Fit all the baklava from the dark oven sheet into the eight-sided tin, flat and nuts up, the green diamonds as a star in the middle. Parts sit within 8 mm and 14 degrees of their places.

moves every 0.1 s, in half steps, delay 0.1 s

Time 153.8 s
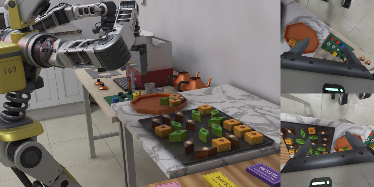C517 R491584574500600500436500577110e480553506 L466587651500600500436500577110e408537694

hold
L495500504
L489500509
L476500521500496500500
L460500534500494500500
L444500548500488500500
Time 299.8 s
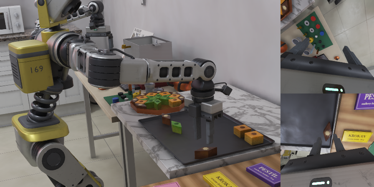C517 R542625506500600500560500420038e477558477 L448587696500600500409500541110e381550716

R500500500500500500500
hold
R500502500
R500510500
R498522501
R501532502
R500534500
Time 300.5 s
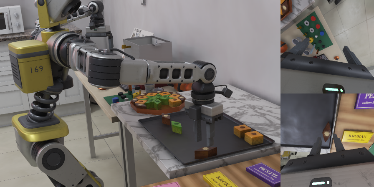C517 R542627505500600500560500420038e477558477 L448587696500600500409500541110e381550716

R500528500
R500520500
R500510500
hold
hold
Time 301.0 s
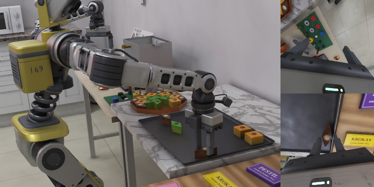C517 R542634506500600500560500420038e478558478 L448587696500600500409500541110e381550716

R500500500500500500485
hold
hold
hold
hold
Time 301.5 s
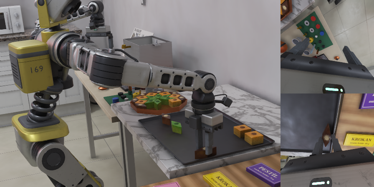C517 R542634506500600500560500420027e478558478 L448587696500600500409500541110e381550716

hold
R500490500
R500476500
R499460503
R497450510
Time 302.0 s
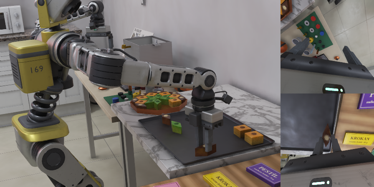C517 R542629506500600500560500420025e477558477 L448587696500600500409500541110e381550716

R496452534
R494462561500498500500
R492474587500494500500
R489484601500490500500
R486494609501490502500
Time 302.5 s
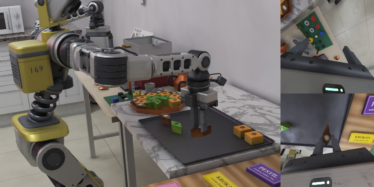C517 R540620520500600500562500422025e480558478 L448587696500600500409500541110e381550716

R486498609501490502500
R488500608500488500500
R488500608500488500500
R487500611500488500500
R487500611502488499500e569504558
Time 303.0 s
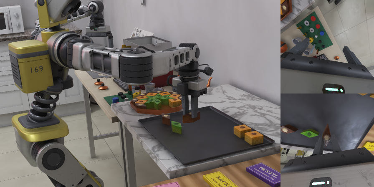C517 R536620552500600499571500429025e499561490 L448587696500600500409500541110e381550716

R488500608502488499500e566500568
R488498608500488500500e565500575
R488500608501490502500
R488500610500490500500
R488500608502488499500
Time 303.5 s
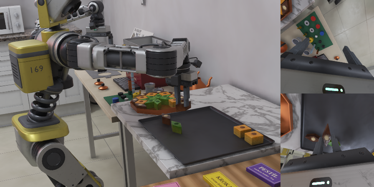C517 R533620578500600500577500436025e513562506 L448587696500600500409500541110e381550716

R486500609502488499500
R488504608500488500500
R487508607500488500500e527504604
R488512593502490499500e517500590
R491512575502492499500
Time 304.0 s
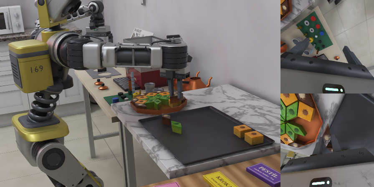C517 R530621607500600499584500445025e524564533 L449587696500600500409500541110e381550716

R495510552
R497510529500496500500
R499506513
hold
hold
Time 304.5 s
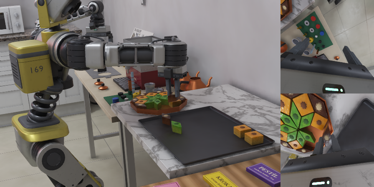C517 R529623617500600500586500448025e525565545 L449587696500600500409500541110e381550716

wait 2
R499510498
R499522498
R500530500
R500532500
R503530501502494499500
